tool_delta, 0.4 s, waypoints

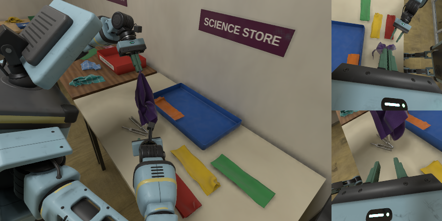R -75 591 548, -19 54 82, 97 0 23, 38. L -105 348 727, 34 75 -57, -86 0 -51, 2. Base. Camera 714, 1 62 79, 100 -2 0

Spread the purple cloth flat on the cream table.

R515503496498518501503 L517507481500514500498 B499500500
